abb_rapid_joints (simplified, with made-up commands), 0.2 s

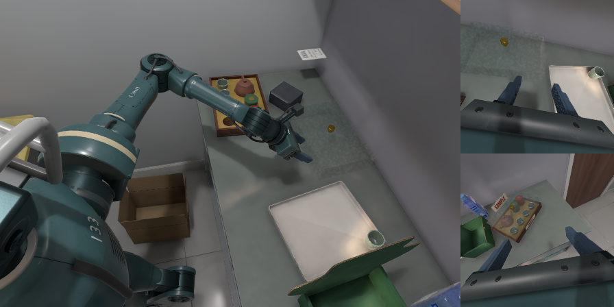R joints -8 89 26 132 -114 66 45, 455 -351 934, 77 2 -63, 3 -100 1, 110. L joints 65 83 -74 111 -135 51 57, 528 446 800, 73 17 -66, 22 -98 0, 62. Torso joints 217. Base. Camera 333 -112 1479, -2 61 -79, 100 7 2
T_ROB_R: MoveAbsJ [-8.3,88.9,25.5,132.1,-113.5,65.5,44.8], v10, fine, tool0;
T_ROB_R: g_MoveTo 110.0;
T_ROB_L: MoveAbsJ [65.5,82.9,-73.6,111.1,-135.0,50.8,57.3], v10, fine, tool0;
T_ROB_L: g_MoveTo 61.5;
Set_torso [216.8];
Set_base [0.0,0.0,0.0];

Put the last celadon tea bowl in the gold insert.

T_ROB_R: MoveAbsJ [-8.2,88.8,25.5,132.1,-113.5,65.5,44.7], v10, fine, tool0;
T_ROB_L: MoveAbsJ [66.5,74.5,-72.6,106.0,-132.9,50.4,50.6], v300, fine, tool0;
Set_base [0.0,-0.1,0.0];
